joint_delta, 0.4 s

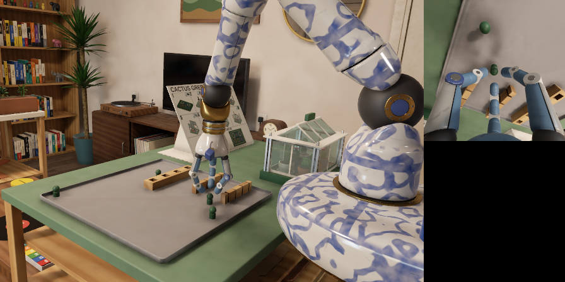R joints -25 40 -31 120 40 31 -36, 456 -1 54, 0 0 -100, 100 2 0, 28, tips 0 -22 147, 19 11 147, -19 11 146. Torso joints 589. Base. Camera -59 727 410, 56 -79 -25, -80 -59 6

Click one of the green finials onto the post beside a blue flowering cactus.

R526527532497524470478501i500500499m500500500 B500500500
